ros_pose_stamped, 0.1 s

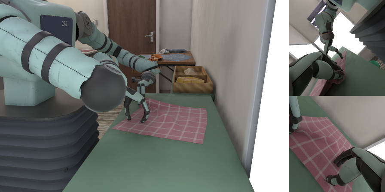R 354 2 13, 1 0 -100, 99 -15 1, 36, tips 13 15 105, 18 64 105, 3 63 105. L 345 140 20, -2 -50 -87, 3 87 -50, 0, tips 10 -34 106, 18 -41 105, 1 -41 106. Base. Camera 489 -668 297, -15 95 -29, 99 15 -1
right_pose: {position: {x: 0.3538, y: 0.0018, z: 0.0131}, orientation: {x: 0.757, y: 0.653, z: 0.005, w: 0.005}}
right_gripper: {position: 0.0358}
right_thumb: {thumb_x: 0.0126, thumb_y: 0.0151, thumb_z: 0.1047}
right_index: {index_x: 0.0177, index_y: 0.0636, index_z: 0.1054}
right_middle: {middle_x: 0.0034, middle_y: 0.0635, middle_z: 0.1055}
left_pose: {position: {x: 0.3452, y: 0.1397, z: 0.0198}, orientation: {x: -0.018, y: -0.966, z: 0.258, w: 0.005}}
left_gripper: {position: 0.0000}
left_thumb: {thumb_x: 0.0101, thumb_y: -0.0342, thumb_z: 0.1056}
left_index: {index_x: 0.0178, index_y: -0.0414, index_z: 0.1052}
left_middle: {middle_x: 0.0015, middle_y: -0.0408, middle_z: 0.1059}
base: {forward: 0.0000, left: 0.0000, turn_left: 0.000}

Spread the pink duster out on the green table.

right_pose: {position: {x: 0.3539, y: 0.0014, z: 0.0108}, orientation: {x: 0.757, y: 0.653, z: 0.005, w: 0.005}}
right_thumb: {thumb_x: 0.0127, thumb_y: 0.0152, thumb_z: 0.1048}
right_index: {index_x: 0.0177, index_y: 0.0634, index_z: 0.1054}
right_middle: {middle_x: 0.0034, middle_y: 0.0631, middle_z: 0.1054}
left_pose: {position: {x: 0.3455, y: 0.1398, z: 0.0197}, orientation: {x: -0.018, y: -0.966, z: 0.258, w: 0.005}}
left_thumb: {thumb_x: 0.0149, thumb_y: -0.0580, thumb_z: 0.0960}
left_index: {index_x: 0.0160, index_y: -0.0267, index_z: 0.0987}
left_middle: {middle_x: 0.0038, middle_y: -0.0328, middle_z: 0.1015}
base: {forward: 0.0000, left: -0.0001, turn_left: 0.000}
